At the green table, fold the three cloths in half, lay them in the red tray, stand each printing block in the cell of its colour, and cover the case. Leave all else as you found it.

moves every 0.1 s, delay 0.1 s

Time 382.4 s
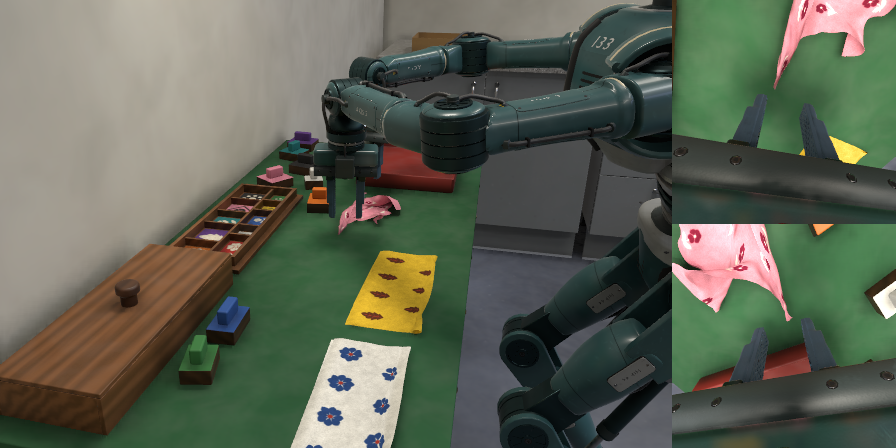C524 R512613579501600501410501543041e573556622 L501613521499600501600501498041e536556454

R500493497500517499503e498493498 L508492502500482500503e500494497
R500493497501517499500e498494497 L508493502501483501500
R499493496501516499503e498497496 L509494502501484501503
R499494496500515499500e497497496 L510495503501484500500
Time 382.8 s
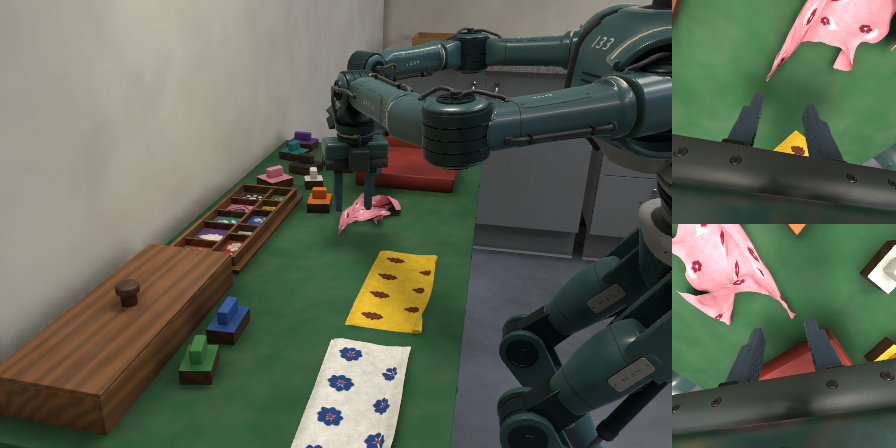C524 R513610577502600501422501562044e572554621 L504610521498600502598502521044e536555452

R500495496500515499503 L510495503501484500503
R500495495501516499500 L510494503501484500500
R500494494501516499504 L511493505500484500504
R499495494501516499500 L513495506500483500500
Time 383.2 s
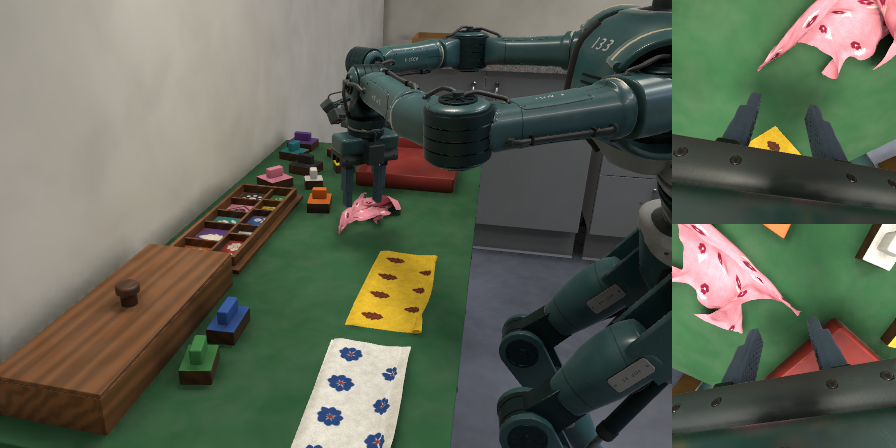C524 R512607575504600501440502580054e571553619 L508607523497600503589502546053e536554451

R499495493500517499503 L514495507501482501504
R499495492500518499500 L516496507501481501500
R499495492501519499504 L517496508501480500503
R499496492501519499500 L518496509501480500500
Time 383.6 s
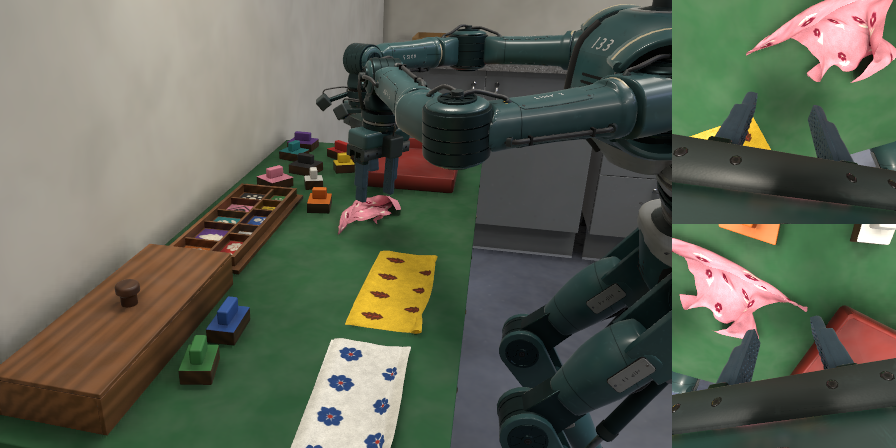C524 R512605572506600500462502593061e569552617 L515605526494600503573502568061e536554451

R499497491501519499503 L519496510501481500503
R499497491500518499500 L519497511501482500500e498497509
R499497491500517499503 L519498511501482500503
R499498491500516499500 L518498510501483500500
